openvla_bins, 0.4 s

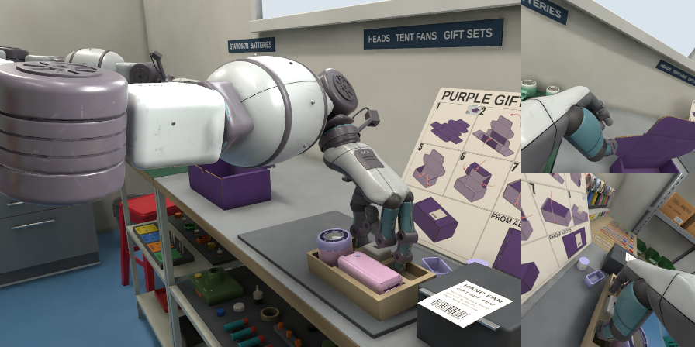R 184 119 736, 5 96 26, 45 21 -87, 39, tips 21 17 153, 21 99 155, 8 54 81. L -133 -176 1385, 50 71 -50, -82 19 -55, 30, tips 22 -33 153, 30 -83 155, 6 -83 154. Base. Camera 368, -6 -96 -26

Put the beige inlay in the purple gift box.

127 107 122 128 128 128 53 128 128 128 128 128 128 128 129 127 128 128 128 128 128 128 64 128 128 128 128 128 128 128 128 128 128 128 128
